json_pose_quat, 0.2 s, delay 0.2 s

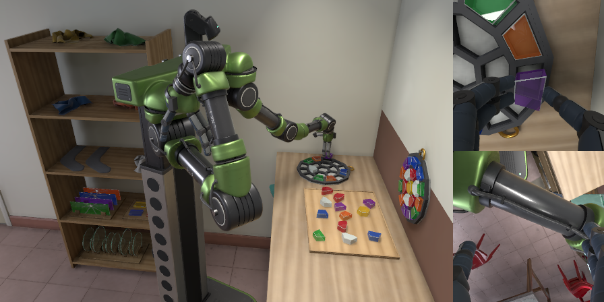R 232 -343 1447, 0 0 -100, 100 0 0, 126, tips 0 -75 146, 12 74 147, -12 74 147. L 308 881 861, 7 0 -100, -9 100 0, 30, tips 0 24 145, 12 -23 146, -12 -23 146. Base. Camera 754 -1014 1855, -45 76 -46, 87 50 -2
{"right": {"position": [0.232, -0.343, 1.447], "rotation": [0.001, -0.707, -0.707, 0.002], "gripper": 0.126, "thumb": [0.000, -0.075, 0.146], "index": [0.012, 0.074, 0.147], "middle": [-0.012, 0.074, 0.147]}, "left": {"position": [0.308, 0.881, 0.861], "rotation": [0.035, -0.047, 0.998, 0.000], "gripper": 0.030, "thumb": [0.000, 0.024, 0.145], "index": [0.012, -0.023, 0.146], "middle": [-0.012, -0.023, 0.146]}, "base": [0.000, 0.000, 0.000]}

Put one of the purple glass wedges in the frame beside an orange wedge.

{"right": {"rotation": [0.001, -0.707, -0.707, 0.001]}, "left": {"position": [0.308, 0.881, 0.837], "rotation": [0.035, -0.047, 0.998, 0.001], "gripper": 0.016, "thumb": [0.000, 0.023, 0.145], "index": [0.012, -0.022, 0.146], "middle": [-0.012, -0.022, 0.146]}}
